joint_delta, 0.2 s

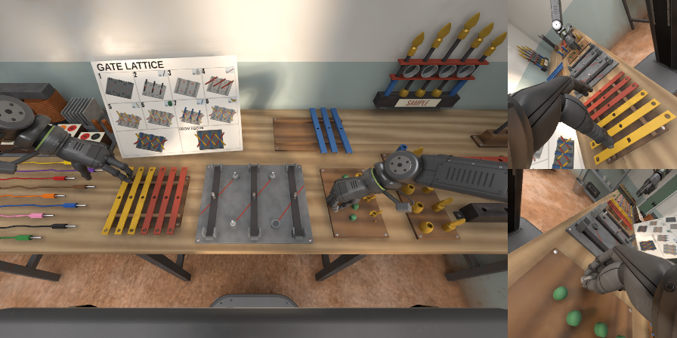R joints 83 68 -118 107 120 -39 -77, 391 -242 28, 0 0 -100, 1 100 0, 5, tips 13 31 105, 20 49 105, 5 48 105, -8 34 55, -18 33 50. L joints 102 81 -116 98 128 -68 -86, 414 361 148, 0 0 -100, 0 100 0, 81, tips 13 11 103, 20 -89 104, 5 -90 105, -8 -33 56, -18 -33 50. Torso joints 737. Base. Head 0 55. Camera 125 0 596, 57 0 -82, 0 -100 0

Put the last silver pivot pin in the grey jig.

R499500500500500501500495t500504500i500496500m500495500r500500500l500500500 Lt500500500i500500500r500500501l500500500 B500500500
